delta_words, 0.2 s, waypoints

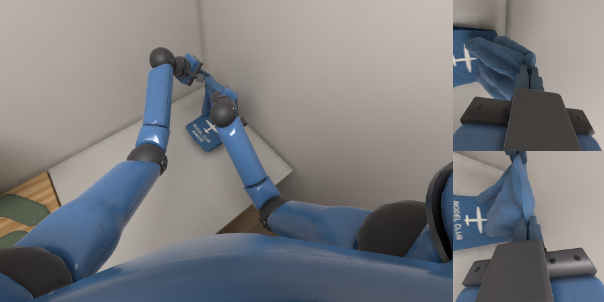R -5 569 559, 2 53 85, 55 -71 43, 7. L -91 565 664, 48 70 53, 56 -71 43, 6. Base. Camera 1641, 0 87 49, 100 0 0

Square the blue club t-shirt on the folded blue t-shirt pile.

R right 20 up 10 away 10 tipaway 2 tipright 2 close 1 L right 15 up 10 away 10 tipaway 1 close 1 B500500500
